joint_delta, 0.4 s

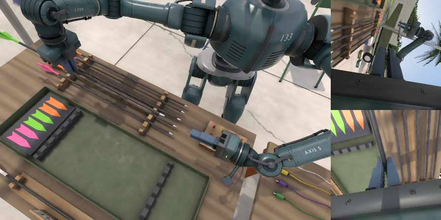R joints 120 99 -95 90 -95 114 -82, 292 -605 1020, 0 1 -100, -95 30 0, 7. L joints 97 12 -115 80 20 44 165, 432 -162 1005, -31 -93 -18, 4 -21 98, 7. Torso joints 348. Base. Camera 664 -260 1517, -50 -1 -87, -17 98 9

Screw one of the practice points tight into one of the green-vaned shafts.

R499501498501500497500493 L450435522439619519523493 T501 B500500500
